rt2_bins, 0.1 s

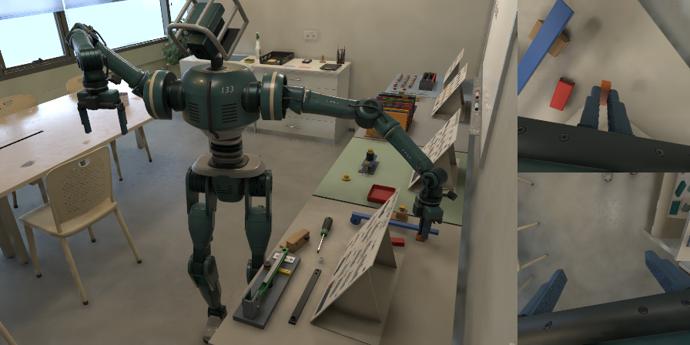R 390 -253 483, 0 0 -100, 0 100 0, 110. L 241 738 92, 3 -2 -100, 97 25 3, 12. Base. Camera 1439 435 925, -87 -18 -46, -19 98 -3

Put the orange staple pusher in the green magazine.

0 128 128 128 128 128 128 0 142 125 144 127 126 120 238 128 128 128
